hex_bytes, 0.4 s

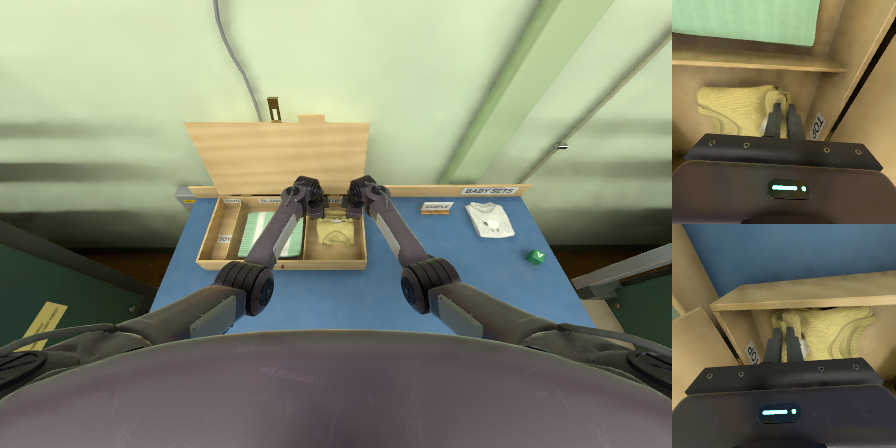R 49 725 512, -16 96 22, -5 22 -97, 7. L -53 725 512, 17 96 22, -3 -22 98, 8. Base. Head 0 57. Camera 786, 0 84 54, 100 0 0

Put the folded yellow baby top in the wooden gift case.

8247828FE7C9802806F6181F8868F381C8027FBEF3800800800800800
